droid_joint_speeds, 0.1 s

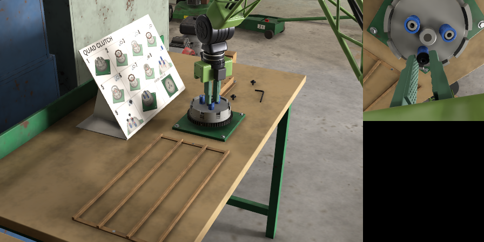R joints -1 41 96 0 43 -1, 894 16 88, 0 0 -100, 3 -100 0, 19. Torso joints 578. Base. Camera -248 809 765, 76 -45 -47, -51 -86 1

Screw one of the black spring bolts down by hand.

[0.00, -0.01, 0.01, -0.03, -0.01, 1.53, 1.00, 0.000, 0.000, 0.000, 0.00]
